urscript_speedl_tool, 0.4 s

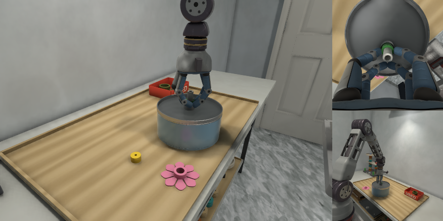R 77 231 535, 1 100 0, 99 -1 12, 25, tips 17 -20 147, 18 21 147, -18 6 142, -18 -7 142. Base. Camera 362, 1 44 90, 100 -1 0

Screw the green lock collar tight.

speedl(in_tool([0.000, 0.000, 0.000, 0.00, 0.00, 0.00]), a=5)
rq_move(176)
set_thumb([0.002, -0.021, 0.000])
set_index([0.000, 0.017, 0.000])
set_middle([0.000, 0.039, 0.009])
set_ring([0.000, -0.035, 0.009])
set_base([0.000, 0.000, 0.000])
